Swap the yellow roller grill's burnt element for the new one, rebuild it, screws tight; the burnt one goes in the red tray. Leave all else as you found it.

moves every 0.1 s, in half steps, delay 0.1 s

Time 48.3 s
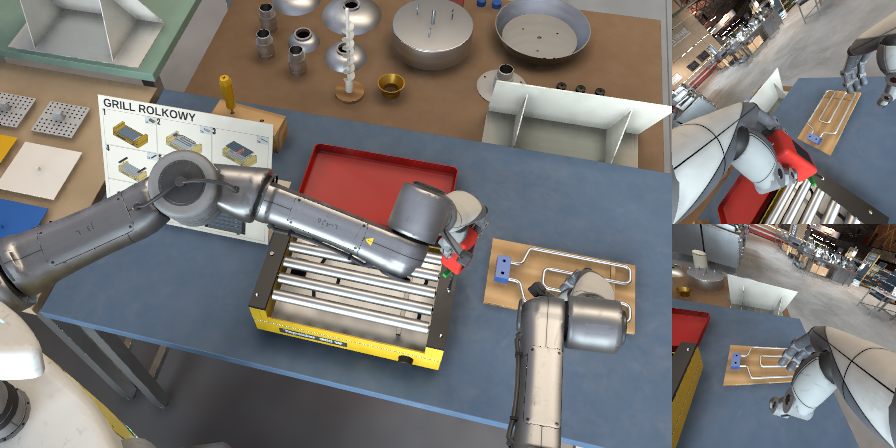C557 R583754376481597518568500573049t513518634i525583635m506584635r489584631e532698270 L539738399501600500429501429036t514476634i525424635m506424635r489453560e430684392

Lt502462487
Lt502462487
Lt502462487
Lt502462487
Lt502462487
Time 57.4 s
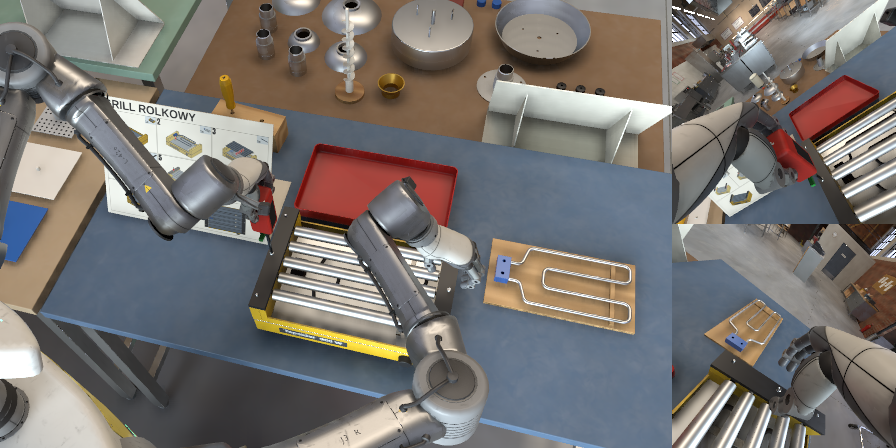C557 R539771404500600500597500476049t513518634i525583635m506584635r489584631e523713321 L448739423501600501475501403036t514476634i525424635m507424635r489453560e365662438

Lt500463487
Lt500462487
L497508500t500462487
Lt500462487
Lt500463487
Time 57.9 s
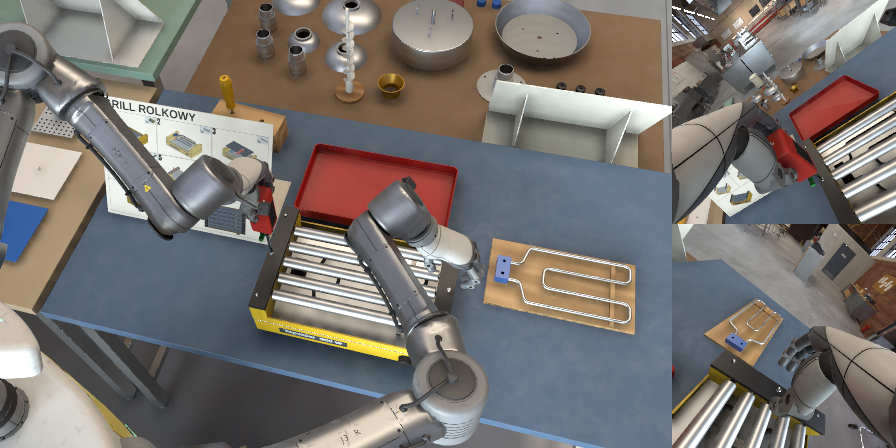C557 R539771404500600500597500476049t513518634i525583635m506584635r489584631e523713321 L448739423501600501475501403036t514476634i525424635m507424635r489453560e365662438

L496508499t500463487
Lt500462487
Lt500462487
Lt500462487
Lt500463487
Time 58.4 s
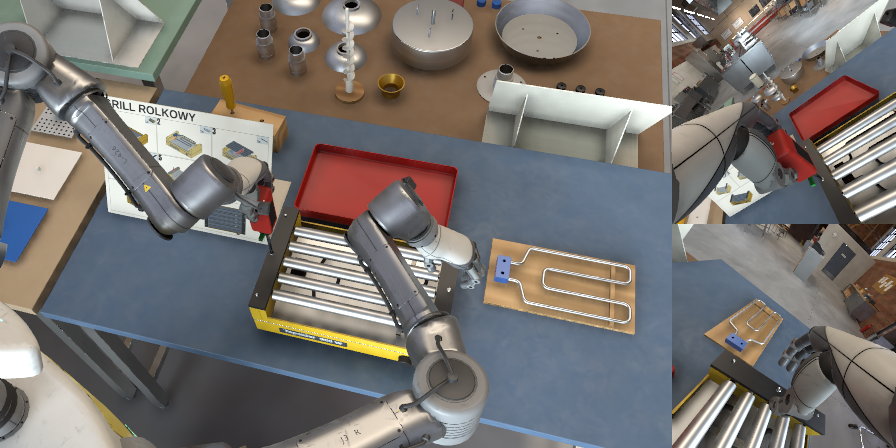C557 R539771404500600500597500476049t513518634i525583635m506584635r489584631e523713321 L448739423501600501475501403036t514476634i525424635m507424635r489453560e365662438

Lt500463487
Lt500463487
Lt500462487
Lt500462487
Lt500463487
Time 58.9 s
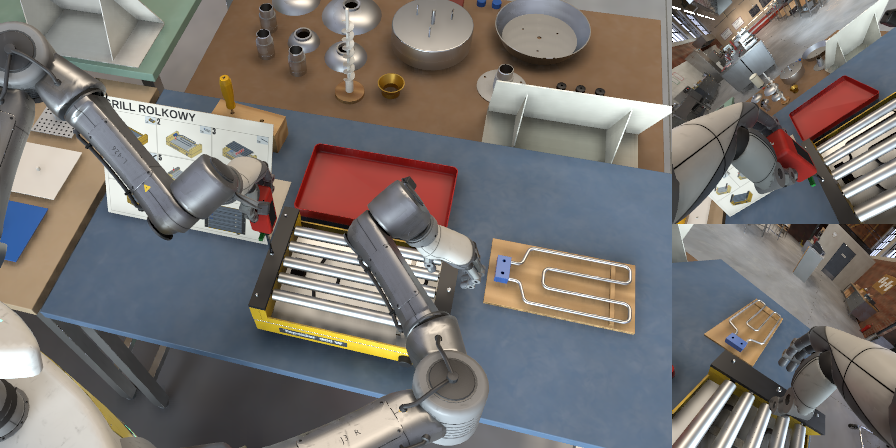C557 R539771404500600500597500476049t513518634i525583635m506584635r489584631e523713321 L448739423501600501475501403036t514476634i525424635m507424635r489453560e365662438

Lt500463487
Lt499463487
Lt499462487
Lt499462487
Lt499463487
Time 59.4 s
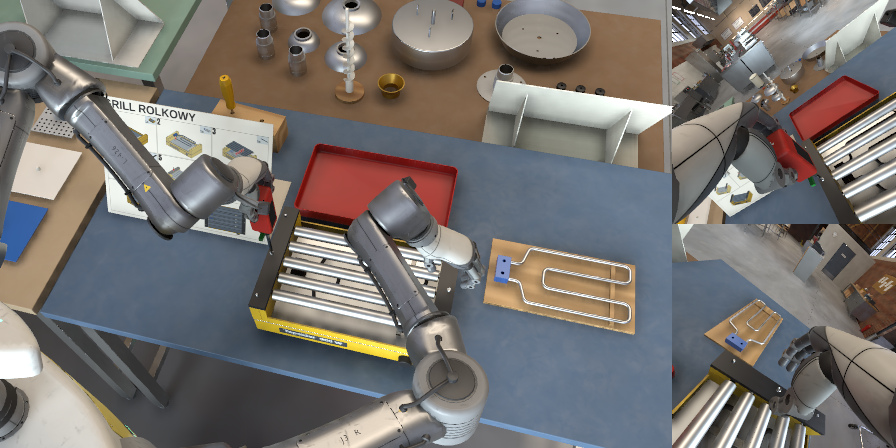C557 R539771404500600500597500476049t513518634i525583635m506584635r489584631e523713321 L448739423501600501475501403036t514476634i525424635m507424635r489453560e365662438

Lt499463487
Lt499463487
Lt499462487
Lt499462487
Lt499463487
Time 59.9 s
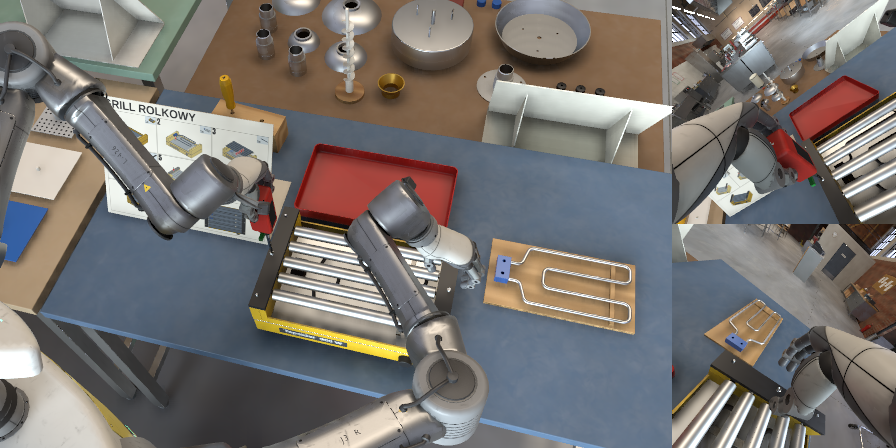C557 R539771404500600500597500476049t513518634i525583635m506584635r489584631e523713321 L448739423501600501475501403036t514476634i525424635m507424635r489453560e365662438

Lt499463487
L498500499t499463487
L498488499t499463487
L498468499t499462487e492480493
L494448500t499462487e484470491
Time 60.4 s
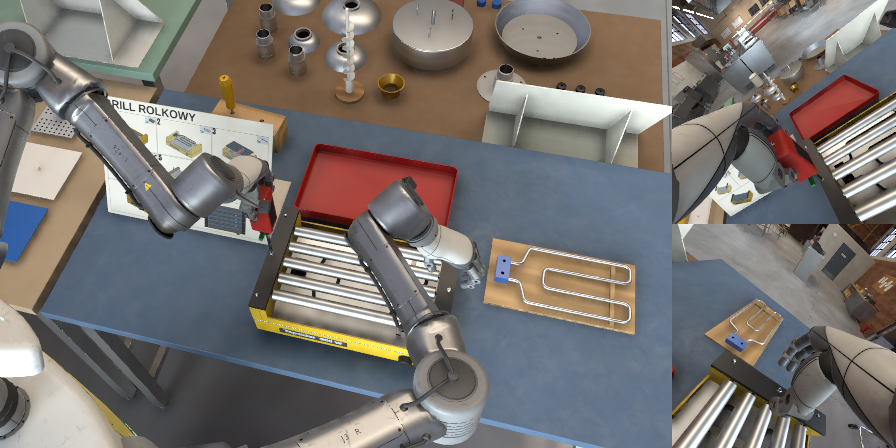C557 R539771404500600500597500476049t513518634i525583635m506584635r489584631e523713321 L448737423501600500475501403036t514476634i525424635m507424635r489453560e365662438

L484444515500506500500t499462487e463476497
L470448538500510500500t499463487e439486506
L457452558500514500500t499463487i499518495e417494510
R497500500 L450450573500516500500t499463487e404498507
R498510499500502500500 L446450578500518500500t499463487e400502503
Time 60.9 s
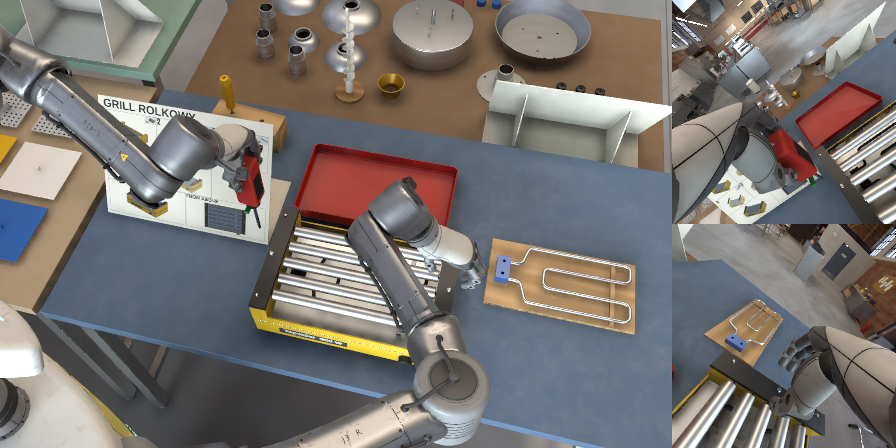C557 R539771404500600500597500476049t513518634i525583635m506584635r489584631e523713321 L441724432501600500467501406036t514476634i526425635m507424635r489453560e352656438

R498524496 L446448578500518500500t499463487e403504498
R500538494 L447446576500518500500t499463487e412504495
R501550493500502500500 L447448576500518500500t499464488i497517495e420506491
R500546494 L447448576500518500500t499464488e428506488
R498534496t500501500m500499500r500499500 L447450576503518500500t499464488m499517494e438506486
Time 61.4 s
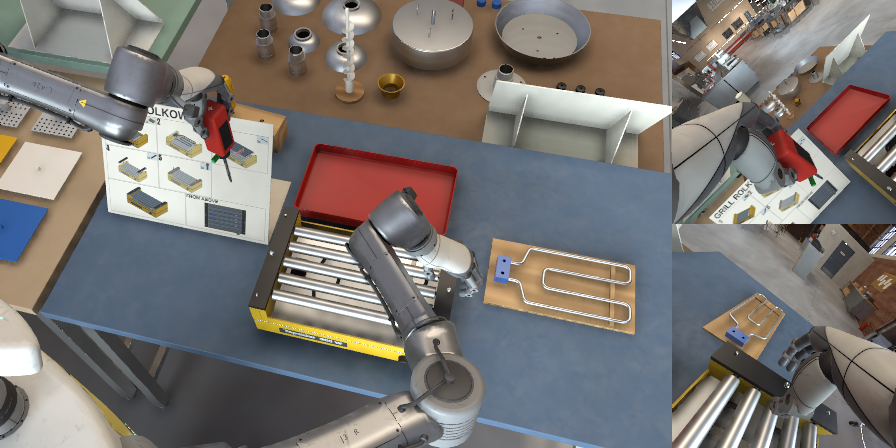C557 R539780403500600500597500474049t513518634i525583635m506584635r489584631e522717321 L427711453500600500451500413036t514476634i526425635m507424635r489453560e326656436

R500518497t501504500i500496500m500495500r500495500 L451450571503516500500t499464488
R500506497t501508500i500492500m500492500r500492500 L454452566500516500500t499463488i498518495
R500502497t502510500i500490500m500490500r500490500 L466462548500512500500t499464488
Rt502510500i500490500m500495500r500495500 L478476528503508500500t499464488
R500500497t500502500i500496500m500499500r500495500 L490486512t499464488
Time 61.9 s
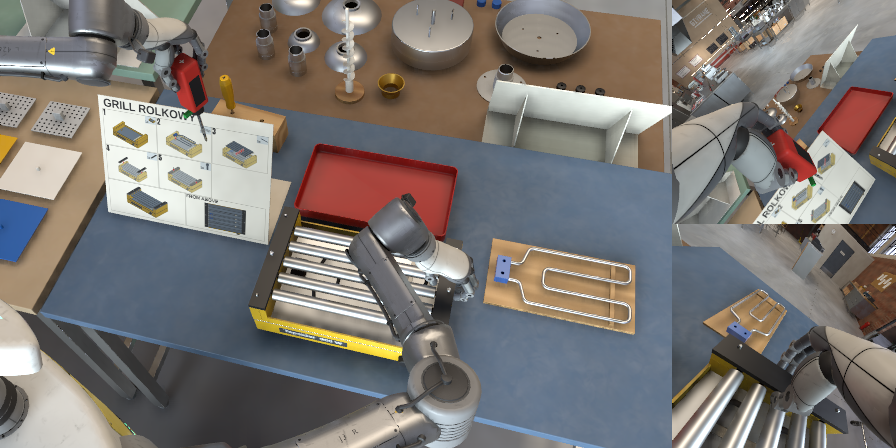C557 R539784403500600500597500474033t515526634i525575635m506575636r489575631e521720321 L416701471500600500440500420036t514476634i526424635m507424636r489453560e312658433

Rt500503499i499499499m500498499r500499500 Lt499464488i498517495
Rt501518495i499491497m500493498r500497499 Lt499464488
Rt503532489i498483495m500490497r500495498 Lt499464488
Rt504535486i498481494m500489496r500494498 Lt499464488
Rt504535486i498480494m500488496 L498496496499500502500t499464488
Rt503535487r500495499 Lt499464488
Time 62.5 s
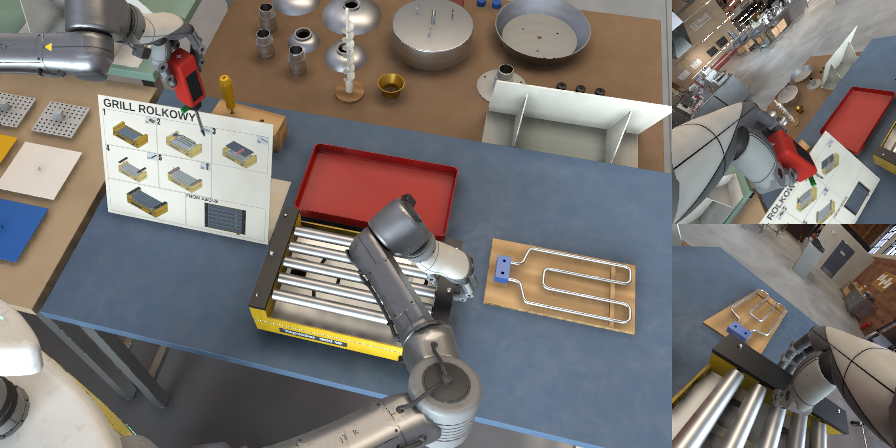C557 R539784403500600500597500474029t515528633i525573635m507574635r489574631e521720321 L415700472500600501439501421036t514476634i526424635m507424636r489453560e311658432

R501498496500500500500t503535487 L501496496t499464488
Rt503534487 Lt499464488
Rt503532488i498482495 Lt499464488
Rt503531489i498483495m499489497 Lt499464488
Rt502530490i498484495m499490497 Lt499464488
Rt502528491 Lt499464488
R500496497t502527491i499485496r500496499 Lt499464488
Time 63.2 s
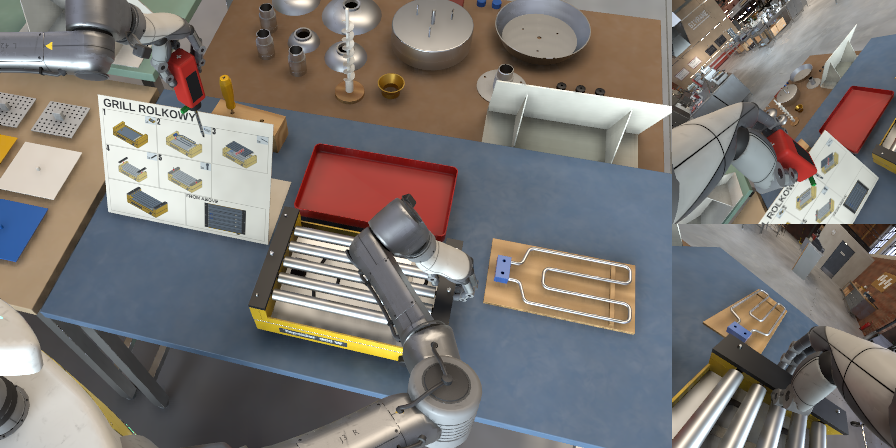C557 R539784403500600500597500474029t515528634i524573635m506574635r489574631e521720321 L415700472500600500439500421036t514476634i526424635m507424636r489453560e311658432

R500494497t502527491m500491497 Lt499464488
R498492496t502527491i499486496 Lt499464488
R498490496t502527491 Lt499464488
R500488497t502527491 Lt499464488
R500486497t502527491i499485496 Lt499464488
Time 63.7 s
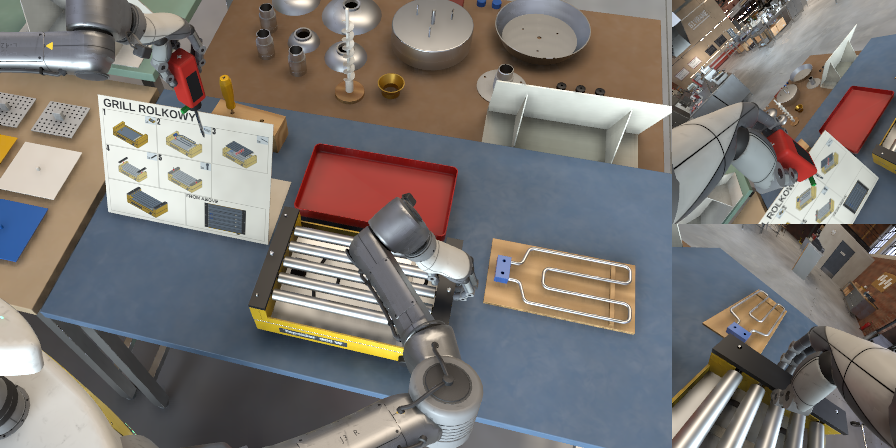C557 R539783403500600500597500474029t515528634i525573635m507574635r489574631e522719321 L415700472500600500439500421036t514476634i526424635m507424636r489453560e311658432

R500484497t502527491 Lt500464488
R500480497t502527491 Lt500464488
R500472497t502527491 Lt500464488
R502468494500498500500t501527492 Lt500464488
R507470485500490500500t501526492 Lt500464488
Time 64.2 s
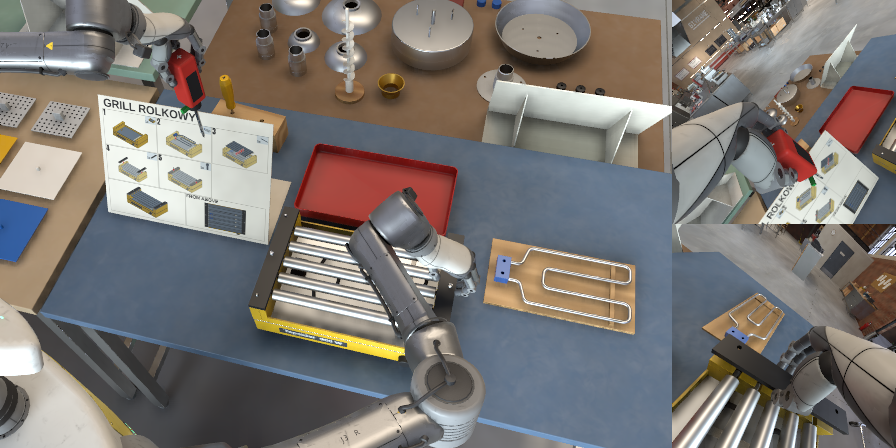C557 R539778403500600500597500474029t515528634i525573635m507574635r489574631e522717321 L415700472500600500439500421036t514476634i526424635m507424636r489453560e311658432

R517478475500482500500t501526492i498486496 Lt500464488
R530492462500472500500t501526491 Lt500464488
R539504455500464500500t501526491e525486432 Lt500464488
R542508449500462500500t502527491e524482423 Lt500464488
R542508449500460500500t502530490i498484495m500490497 Lt500464488
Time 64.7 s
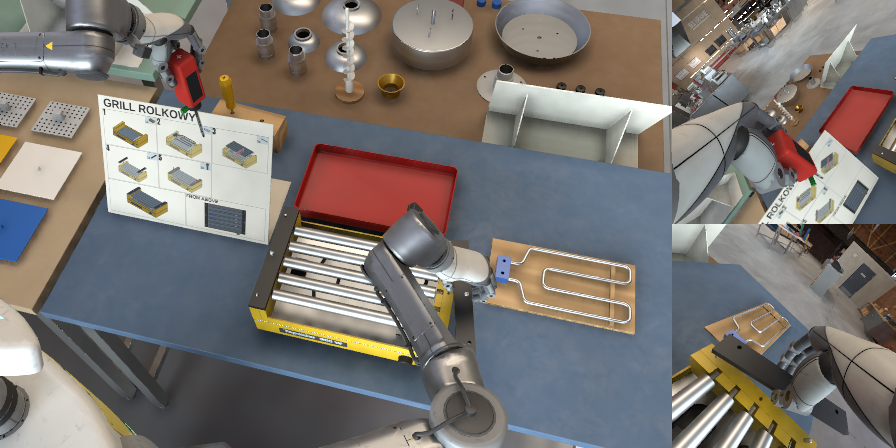C557 R546776395501600499600499498029t515528634i525573635m507574635r489574631e527713309 L415700472500600500439500421036t514476634i526424635m507424636r489453560e311658432

R540508450502460501500t502531489r500495499 Lt500464488
R539510452502462501500t502531489 Lt500464488
R541510453500462500500t502530489 Lt500464488
R540514450500462500500t502530489i499484495 Lt500464488
R540522450502462501500t502530490 Lt500464488
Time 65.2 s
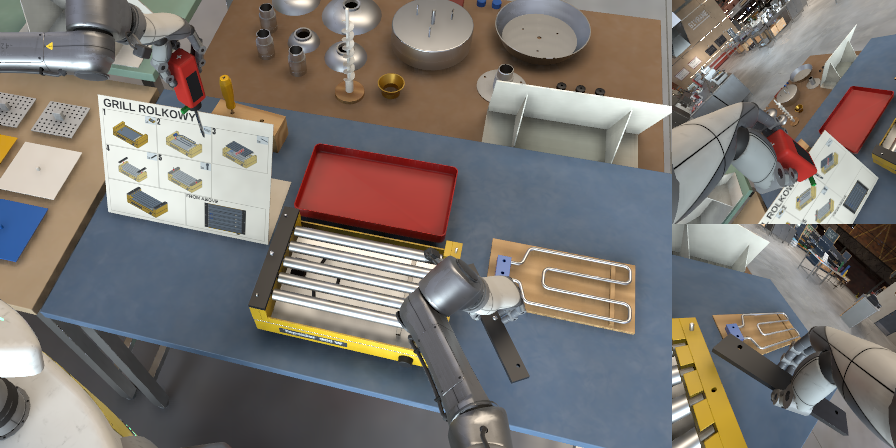C557 R557779383501600499594500533029t515528634i524573635m507574636r489574631e532710288 L415700472500600500439500421036t514476634i526424635m507424636r489453560e311658432

R540528450502460501500t502529490 Lt500464488
R542534452502462501500t501529490e498494451 Lt500464488
R542536452500462500500t501528491i499485496m499491497 Lt500464488
R541536453501462498500t501527491i499486496 Lt500464488
R539538452502462501500t501526492 Lt500464488
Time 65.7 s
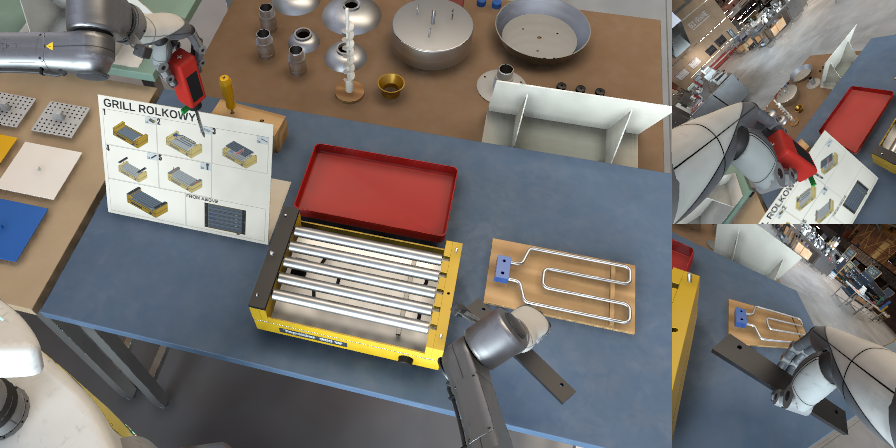C557 R569788371500600499576501565029t515528634i525573635m507573636r489574631e532708272 L415700472499600500439500421036t514476634i526424635m507424636r489453560e311658432

R539536452502462501500t501525492i498487496r500496499 Lt500464488
R539536452502462501500t501525492 Lt500464488
R539536452502460501500t501525492m500492497 Lt500464488
R538534453501462498500t501526492i499486496m500491497 Lt500464488
R538528459500468497500t501527491 Lt500464488
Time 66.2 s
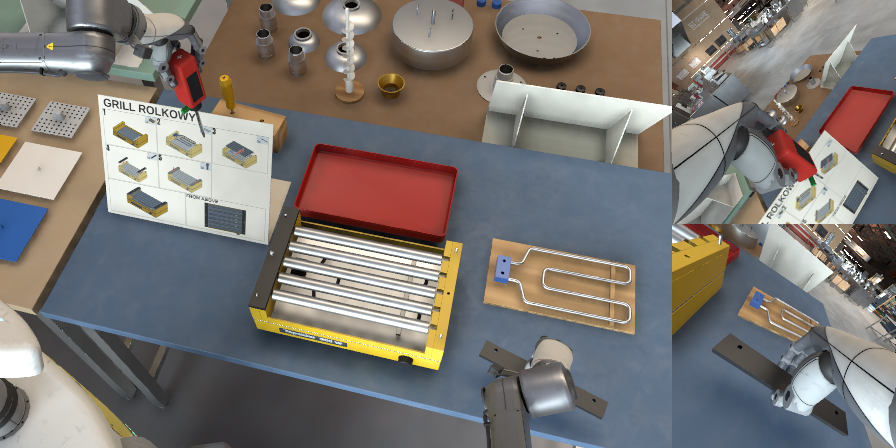C557 R580799359499600499548501588029t515528634i525573635m506573636r489574631e531706267 L415700471499600500439500421036t514476634i526424635m507424636r489453560e311658432

R536526462500470497500t501527491 Lt500464488
R526520470500474500500t501527491 Lt500464488
R515518473500478500500t501528491r500495499 Lt500464488
R507508482500486500500t501528491 Lt500464488
R501500493t501527491 Lt500464488
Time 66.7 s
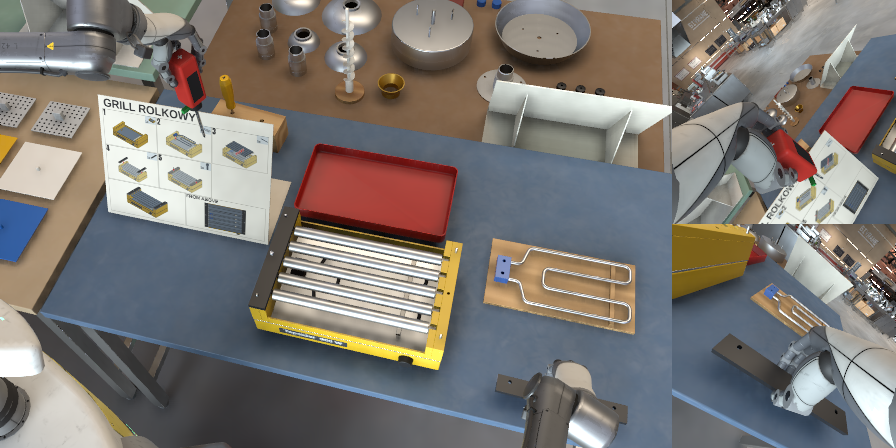C557 R588806350500600500526500597029t515528634i525573635m507573636r489574632e531710270 L415700472499600500439500421036t514476634i526424635m507424636r489453560e311658432

Rt501527491 Lt500464488
Rt501527491 Lt500464488
Rt501527491 Lt500464488
Rt501527491 Lt500464488
Rt501527491 Lt500464488
Rt501527491 Lt500464488
Rt501527491 Lt500464488
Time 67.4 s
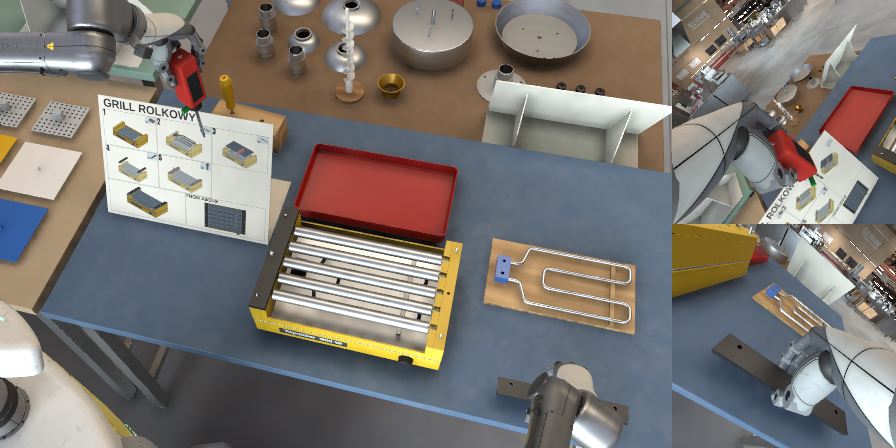C557 R588806350500600500525500597029t515528634i525573635m507573636r489574632e531711270 L415700471499600500439500421036t514476634i526424635m507424636r489453560e311658432

R496494499t501527491 Lt500464488
Rt501527492 Lt500464488
R497496500t501527492 Lt500464488
Rt501527491 Lt500464488
Rt501527491 Lt500464488
Rt500526491 Lt500464488
R489502501498500499500t501528491 Lt500464488
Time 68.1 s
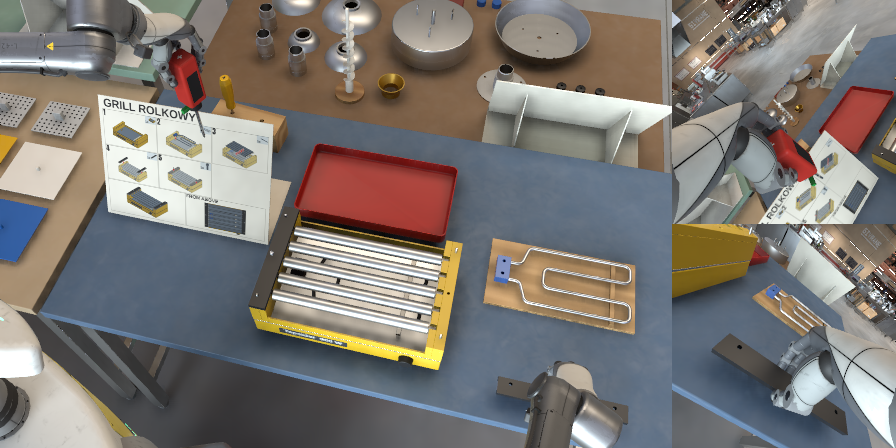C557 R588806350500600500525500597029t515528634i525573635m507573636r489574632e531711270 L415700472499600500439500421036t514476634i526424635m507424636r489453560e311658432

R482510503t501528491i498485496 Lt500464488
R478516504500500497500t501528491 Lt501464488
R476520506t501528491 Lt501464488i498518495
R483518504t501528491 Lt501464488
R490516502t500523493i499488496m500492497 Lt501464488
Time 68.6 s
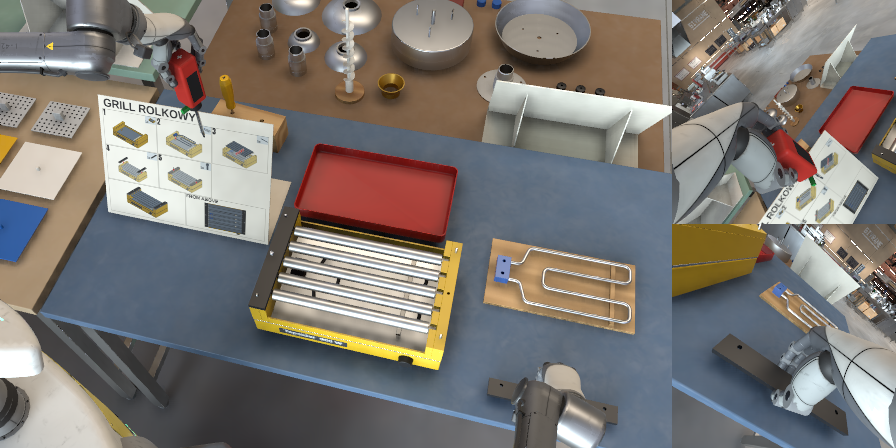C557 R583810351501600499525500597029t515528634i525573635m507573636r489574632e531711270 L415700472499600500439500421036t514476634i526425635m507424636r489453560e311658432

R496510499t500510498i500495499m500497499r500498500 Lt501464488
R497502497t500499500i500501500m500501500r500501500 Lt501465488
R497498497 Lt501465488
R497498497i500501500m500501500r500501500 Lt501465488
Rt500500499i500501500m500501500r500501500 Lt501464488
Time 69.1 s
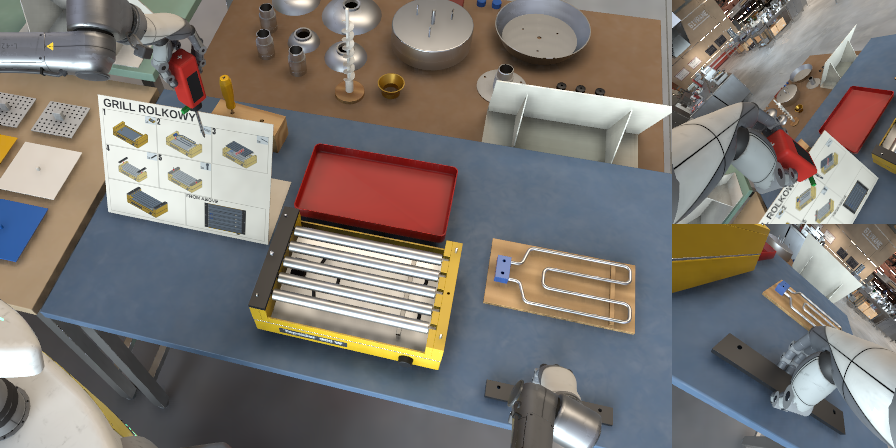C557 R583813351501600499525500597033t514525634i525575635m507575636r489575632e531713270 L415700472499600500439500421036t514476634i526425635m507424636r489453560e311658432

Rt500499500i500502500m500502500r500503500 Lt501464488
Rt499495500i500506500m500506500r500506500 Lt501465488
Rt499494500i500506500m500506500r500506500 Lt501465488
R497498500t499496500i500504500 Lt501465488
R497494500 Lt501464488
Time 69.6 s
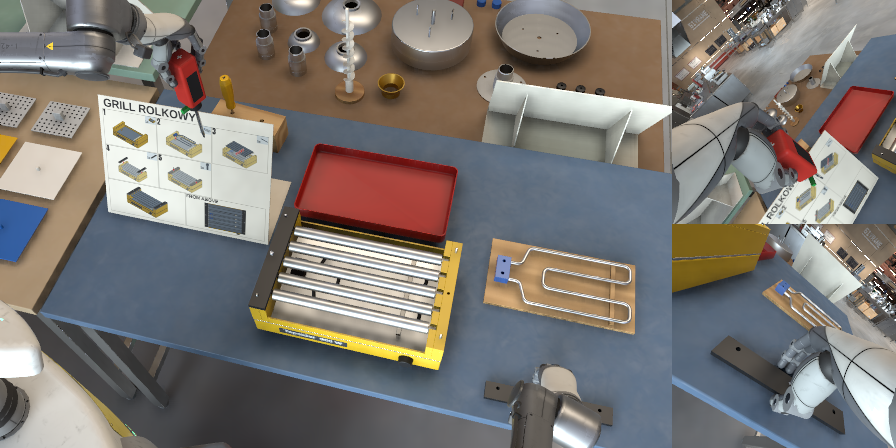C557 R583813351501600499525500597044t514520634i525581635m507581636r489581632e531713270 L415700472499600500439500421036t514476634i526425635m507424636r489453560e311658432

R497480500 Lt501464488
R496464499r500500499 Lt501465488
R492446501501498498500 Lt501465488
R479436509501494498500t500499500i500502500m500502500r500502500 Lt501465488
R455436519500486500500 Lt501464488
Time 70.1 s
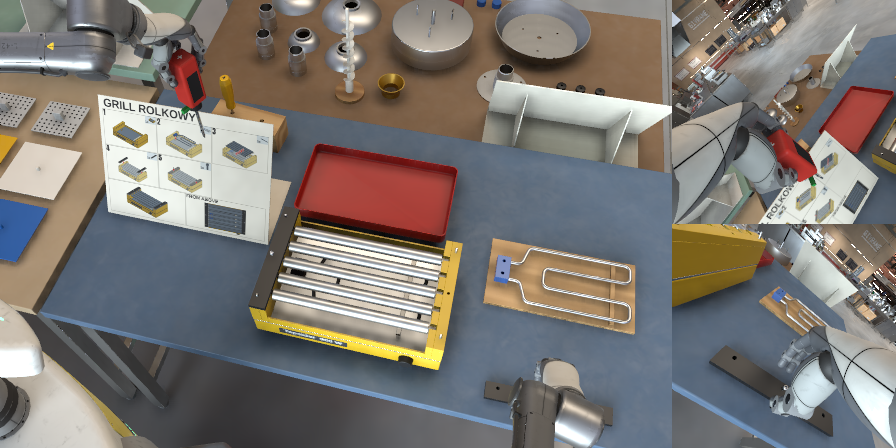C557 R582804352502600500524500597046t513519634i525581635m507582636r489582631e531708268 L415700472499600500439500421036t514476634i526425635m507424636r489453560e311658432

R429440533499478502500i500502500r500502500e500462497 Lt501464488e506500502
R408438545499470502500t500499500e499460502 Lt501465488
R397436551499466502500 Lt501465488
R392434554500464503500 Lt501465488
R390434553500464503500 Lt501464488
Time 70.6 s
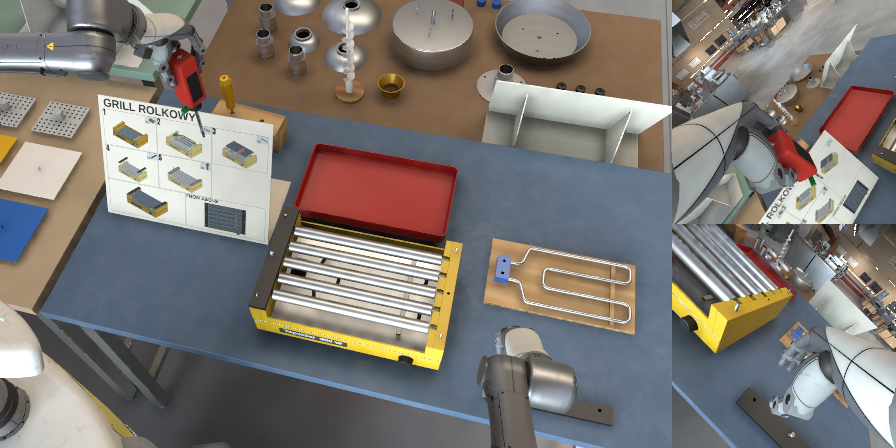C557 R561788362502600499500501600049t513518634i525583635m507584636r489584631e531697265 L415700472499600500439500421036t514476634i526425635m507424636r489453560e311658432

R387440553500462503500e502480523 Lt501464488
R385448556500462503500e504484538 Lt501465488i497518495
R382468559499462502500e506500551 Lt501465488
R379482559499460502500e507510562 Lt502465488
R378490561500458503500e505510571 Lt502464488
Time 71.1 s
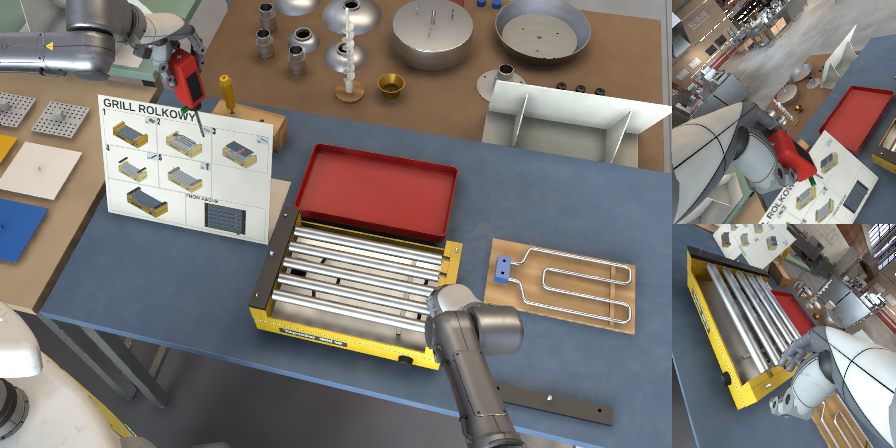C557 R531776377502600500466501594049t513518634i525583635m507584636r489584631e531693271 L415700472499600500439500421036t514476634i526424635m507424636r489453560e311658432

R377490560500458503500 Lt502464488
R378492558499460502500 Lt502464488
R379490559502460501500 Lt502464488
R378492558502460501500e490514597 Lt502464488
R379492559502460501500 Lt502464488
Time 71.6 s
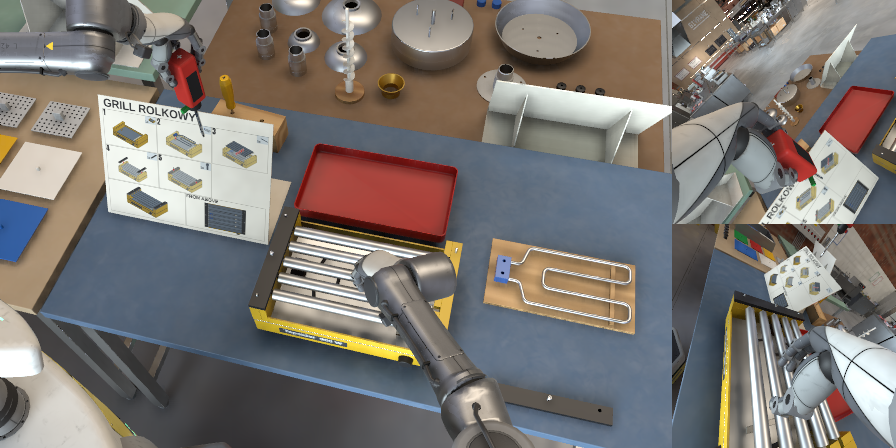C557 R499774393501600500433501575049t513518634i525583635m507584636r489584631e532696291 L415700472499600500439500421036t514476634i525424635m507424636r489453560e311658432

R379490559500460500500 Lt502464488
R379492557499460502500e468522610 Lt502464488
R379490557500460503500e460518613 Lt502464488
R382492556502460501500e453516612 Lt501464488
R393492550502464501500 Lt501464488
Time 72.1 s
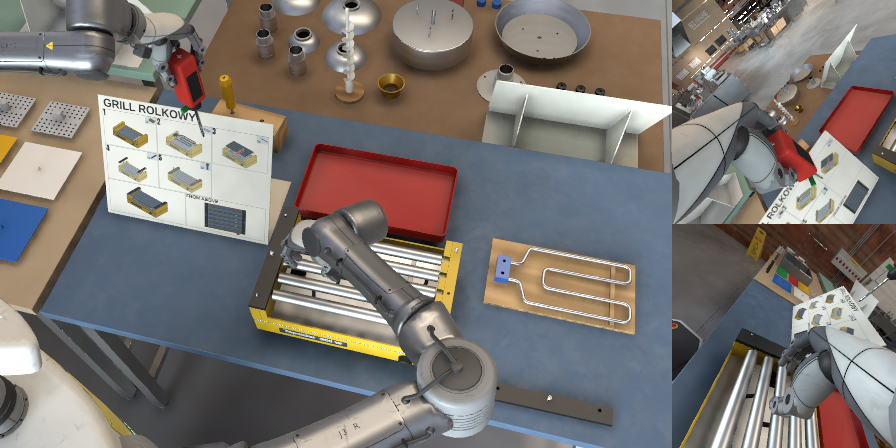C557 R466772409500600499410501545049t513518634i525583635m507584636r489584631e524700320 L415700472499600500439500421036t514476634i525424635m507424636r489453560e311657432

R409492543502470501500 Lt501464488
R437494527500480500500 Lt501464488
R464496514500488500500 Lt501464488
R486496504 Lt501464488
Lt501464488
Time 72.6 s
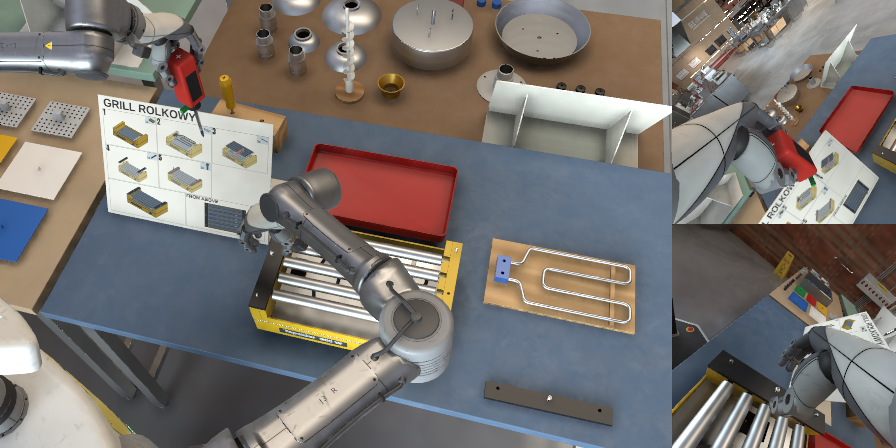C557 R448771418500600499403501525049t513518634i525583635m507584636r489584631e513703339 L415700472500600500439500421036t514476634i525424635m507424636r489453560e311658432

Lt501464488
Lt501464488
Lt501464488
Lt501464488
R501498496 Lt501464488
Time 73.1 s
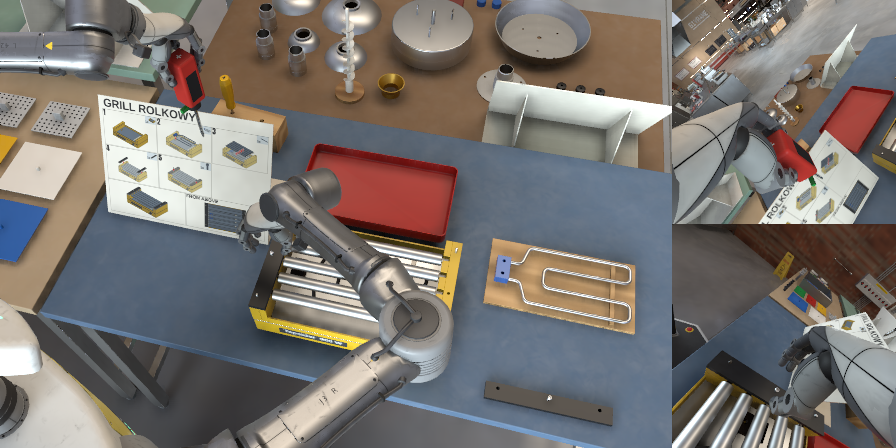C557 R448771418500600499403500525049t513518634i525583635m507584636r489584631e513703339 L415700472500600500439500421036t514476634i525424635m507424636r489453560e311658432

R502500494 Lt501464488
Lt501464488
Lt501464488
Lt501464488
Lt501464488
R509496492502504501500 L504500490t501464488
